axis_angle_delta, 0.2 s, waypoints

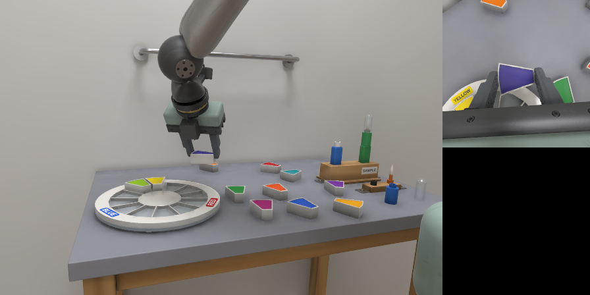R 568 290 874, 48 -30 -82, -53 -85 1, 50. Camera -70 452 1009, 94 -30 -19, -30 -95 2

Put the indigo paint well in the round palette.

position: -2.5 2.6 0.1; rotation: 0.01 0.01 1.00 18.0; gripper: 4.0
